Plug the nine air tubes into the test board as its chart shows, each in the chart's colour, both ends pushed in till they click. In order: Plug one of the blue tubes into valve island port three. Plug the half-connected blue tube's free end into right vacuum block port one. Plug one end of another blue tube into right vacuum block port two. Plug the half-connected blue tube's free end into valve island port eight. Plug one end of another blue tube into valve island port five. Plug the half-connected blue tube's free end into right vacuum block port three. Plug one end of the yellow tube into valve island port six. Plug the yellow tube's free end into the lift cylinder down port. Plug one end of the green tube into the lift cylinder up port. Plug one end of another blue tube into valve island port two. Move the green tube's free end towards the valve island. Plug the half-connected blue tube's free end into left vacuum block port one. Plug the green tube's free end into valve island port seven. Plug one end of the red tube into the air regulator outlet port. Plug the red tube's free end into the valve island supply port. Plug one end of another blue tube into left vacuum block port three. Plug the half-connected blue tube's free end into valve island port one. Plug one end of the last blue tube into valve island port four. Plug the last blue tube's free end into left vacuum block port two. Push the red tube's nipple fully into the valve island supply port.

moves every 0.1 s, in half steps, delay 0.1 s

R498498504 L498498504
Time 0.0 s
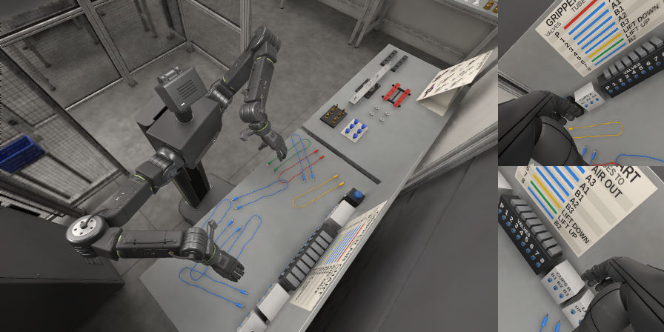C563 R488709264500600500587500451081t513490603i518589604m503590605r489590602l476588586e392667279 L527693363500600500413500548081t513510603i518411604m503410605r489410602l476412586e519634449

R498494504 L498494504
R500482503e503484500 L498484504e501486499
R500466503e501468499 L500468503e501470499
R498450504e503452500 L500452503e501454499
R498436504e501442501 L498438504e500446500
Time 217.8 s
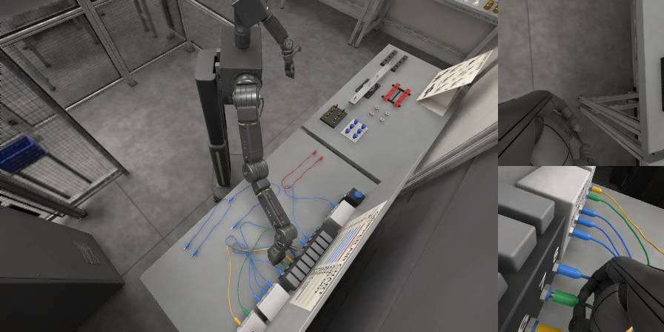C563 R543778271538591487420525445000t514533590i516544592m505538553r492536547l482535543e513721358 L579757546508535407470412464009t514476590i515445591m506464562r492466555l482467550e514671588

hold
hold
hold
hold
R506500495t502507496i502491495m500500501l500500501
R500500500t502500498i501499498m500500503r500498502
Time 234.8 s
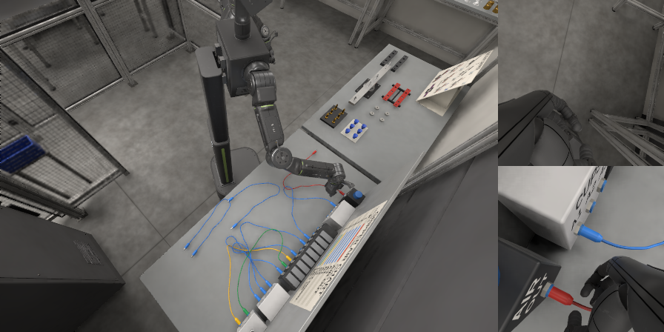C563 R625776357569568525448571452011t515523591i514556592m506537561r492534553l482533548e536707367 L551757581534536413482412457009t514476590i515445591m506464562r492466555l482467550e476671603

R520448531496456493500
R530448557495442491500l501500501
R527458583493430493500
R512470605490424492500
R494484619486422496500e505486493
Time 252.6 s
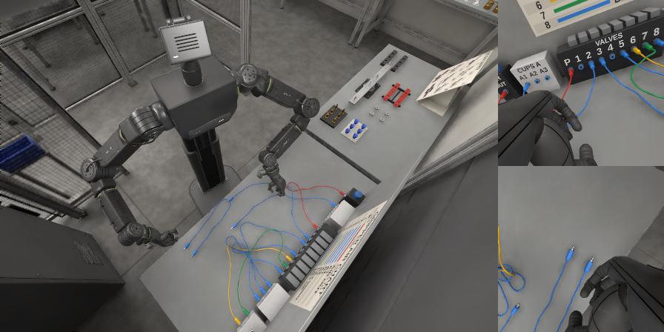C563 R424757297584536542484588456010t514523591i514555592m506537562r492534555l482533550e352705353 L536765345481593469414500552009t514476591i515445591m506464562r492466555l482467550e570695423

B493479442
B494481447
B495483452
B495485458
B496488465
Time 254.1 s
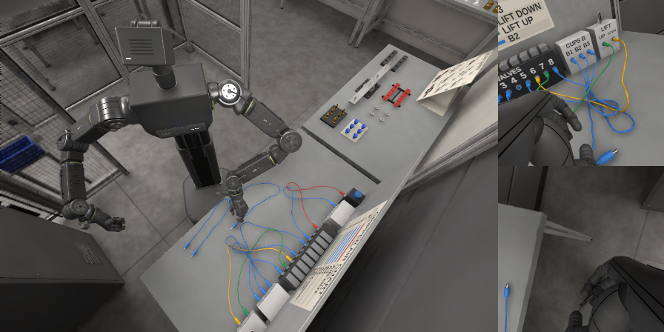C563 R369757308592536513471588463010t514523591i514555592m506537562r492534555l482533550e318705384 L490765318472593477435500576009t514476591i515445591m506464562r492466555l482467550e547695382

L510524502500498500500
L520554501500496500500
L525588501500494500500
L521602502500492500500e473544500
L514580504e478534496
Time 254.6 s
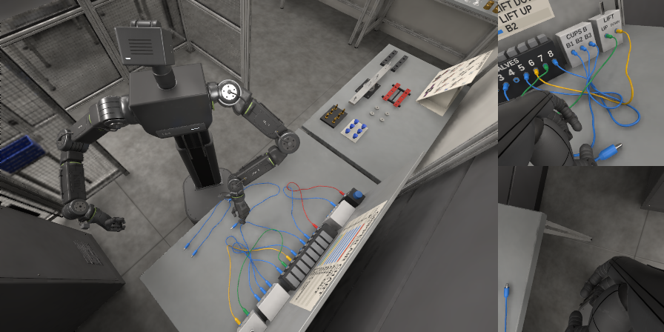C563 R369757308592536513471588463010t514523591i514555592m506537562r492534555l482533550e318705384 L493775318473593477434500575009t514476591i515445591m506464562r492466555l482467550e546698383

hold
L503516503
hold
hold
L501500501
L499508499t500499500
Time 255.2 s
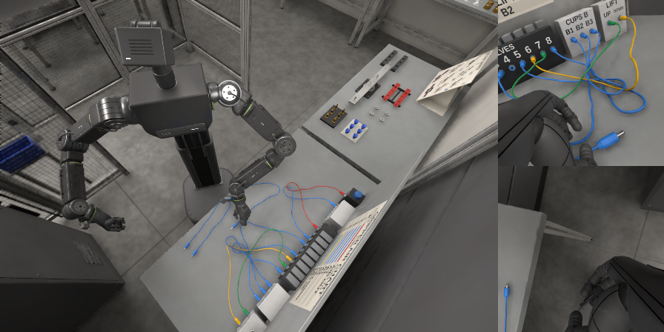C563 R369757308592536513471588463010t514523591i514555592m506537562r492534555l482533550e318705384 L494783318474593476432500573009t514476591i515445591m506464562r492466555l482467550e543703382

L493524495t500497499i500503499r500500499
L489536494t500498500i500502501r500500501
L490540495t500499500i500501500r500500501
L493536495499498499500t500496499i500503499m500500498r500500499l500500499
L497532500t500501500i500501500m499500500r500500499l501500500
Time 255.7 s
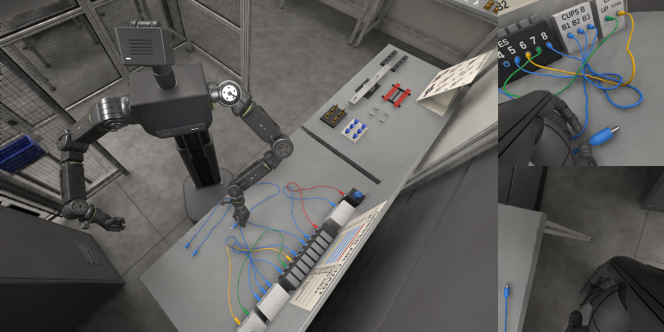C563 R369757308592536513471588463010t514523591i514555592m506537562r492534555l482533550e318705384 L493788317473593476432500574007t515474590i515446592m506464562r492466556l482467550e540706381

L499524501t500498499i500504499m499500500r500500499l500500499
Lt500501501i500500501m500500501r500500501l500500501
Lt500499500i500502500r500500501l500500501
Lt500501501i500499501
Lt500497501i501504501
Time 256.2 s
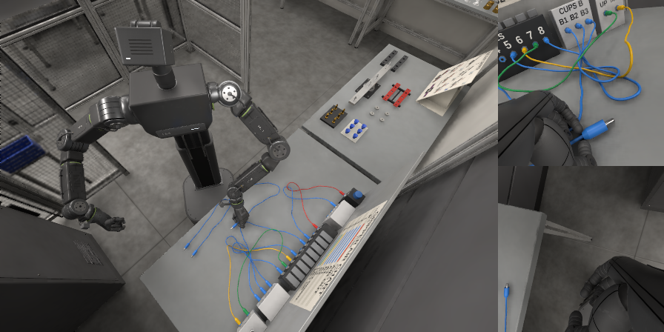C563 R368757308592536513471588463010t514523591i514555592m506537562r492534555l482533550e318705384 L492792316475593475432501573004t515473590i515449591m505464562r492466556l482467550e538708381

hold
Lt499496500i500505500
Lt499497500i500505500
Lt499497500i500505500
Lt500500499i500502499r500500499
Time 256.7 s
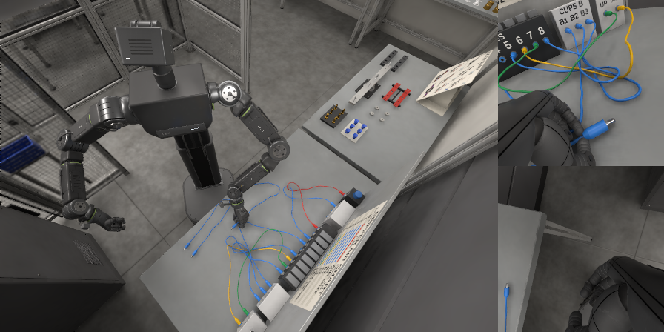C563 R368757308592536513471588463010t514523591i514555592m506537562r492534555l482533550e318705384 L492792316475593475431501573000t515469590i515453592m506464562r492466556l482467550e538708380

Lt501496498i501505497m500500498r500500498l500500498
L500506506t501493496i502508495m500500497r500500497l501500498
L500498506t501492497i502509496l501500498
L500482506m500500497r500500498l501500498e507488496
L500460503m500500497r500500498e516476497
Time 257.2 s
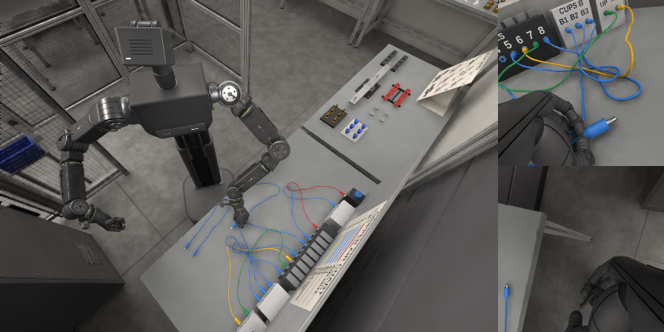C563 R369757308592536513471588463010t514523591i514555592m506537562r492534555l482533550e318705384 L492792317475593475431501573000t515468589i518455591m506464559r492466553l483467548e538709381

L501434501t500495498i498505497r500500498l500500498e526464498
L501416501t499497499i497503498m500500497r500500498l500500498e531458502
L500406503t500496498i499504497r500500498e534456505
L500420503t501495498i501506497m500500498r500500498l500500498e528462504
L501448501t501494497m500499498r500499498
